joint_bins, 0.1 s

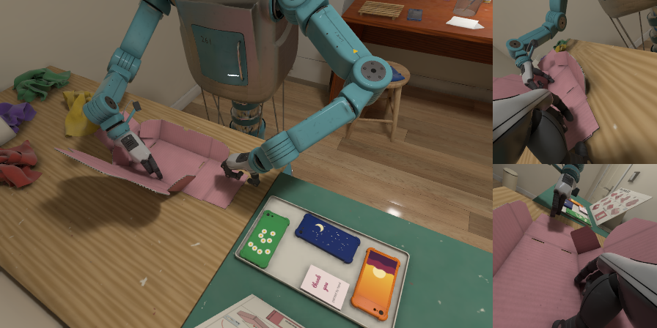R joints 56 14 -47 73 66 -71 -26, 536 -21 16, -15 6 -99, 42 91 -1, 47, tips 15 5 123, 15 89 124, 6 43 74. L joints 58 59 -65 92 109 -59 -70, 460 247 15, 1 -9 -100, -8 99 -9, 25, tips 16 -19 106, 17 -74 108, 7 -43 74. Torso joints 270. Base. Camera 879 546 664, -56 -36 -75, -48 87 -6

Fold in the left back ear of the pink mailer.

128 128 128 128 128 128 128 129 128 128 128 128 128 128 128 128 128 129 128 127 128 129 128 128 66 128 128 128 128 128 128 128 128 128 128 128 128 128
